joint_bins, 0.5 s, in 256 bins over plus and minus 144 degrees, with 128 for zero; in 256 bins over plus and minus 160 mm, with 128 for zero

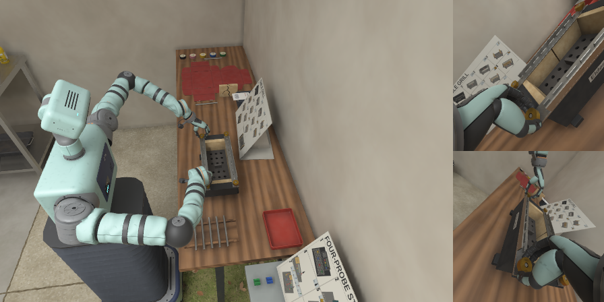R joints 83 32 -87 95 80 -47 39, 444 67 991, 0 -1 -100, 45 89 -1, 20, tips 12 25 104, 20 57 105, 5 57 105. L joints 37 93 -55 111 73 -43 52, 445 406 993, -1 0 -100, -100 8 1, 19, tips 15 -24 104, 20 -55 105, 5 -56 104. Torso joints 342. Base. Camera 428 -725 2026, 9 69 -72, 99 -13 0

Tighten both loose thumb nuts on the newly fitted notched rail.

128 120 129 131 121 92 193 16 129 129 128 128 128 128 128 128 128 127 121 134 109 182 111 49 13 127 132 130 129 126 129 128 126 129 128 128 128 128
